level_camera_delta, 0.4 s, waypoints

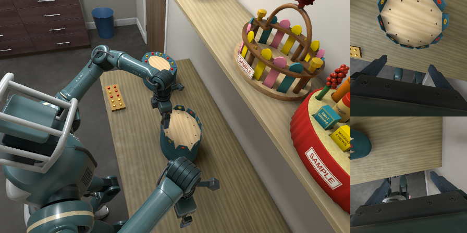R 53 667 198, 0 100 0, 34 0 -94, 110. L -2 764 596, 0 100 0, 34 0 -94, 110. Base. Camera 1080, 6 79 61, 100 -7 0

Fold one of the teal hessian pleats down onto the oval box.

R500500500 L500500500 B508484496
